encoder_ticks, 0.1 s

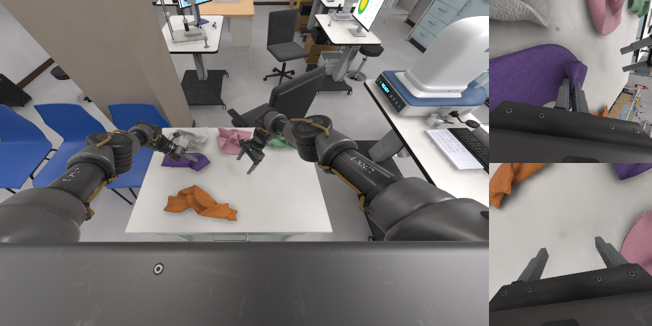R joints 69 -6 -115 29 -54 40 13, 552 1 850, -28 45 -85, 85 53 0, 88. L joints 63 22 -108 25 -44 57 84, 591 261 834, -5 -71 -70, -39 -63 67, 7. Torso joints 872. Base. Camera 120 0 1554, 53 0 -85, 0 -100 0
2834,1975,736,2374,1438,2500,2195,88,2760,2295,815,2330,1551,2702,2999,7,872,0,0,2048

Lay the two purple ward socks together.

2834,1975,734,2373,1438,2502,2195,88,2756,2287,801,2314,1566,2716,3009,26,872,0,0,2048
